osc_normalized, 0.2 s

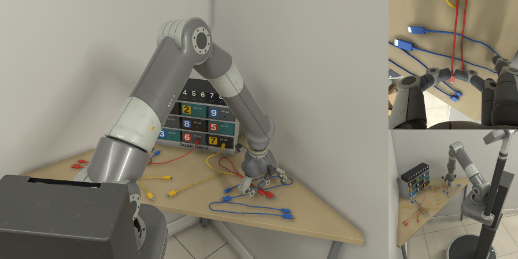R 516 -347 37, 8 -10 -99, 67 -73 13, 4, tips 0 -16 159, 30 94 177, 0 11 161, -30 94 176. Base. Camera -419 -239 955, 80 10 -59, 12 -99 -1

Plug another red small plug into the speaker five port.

[-0.012, -0.035, -0.115, 0.001, -0.013, -0.162, 1.00, 0.000, 0.000, 0.000, 0.000, 0.000, 0.000, 0.000, 0.000, 0.000, 0.000, 0.000, 0.000, 0.000, 0.000, 0.000]
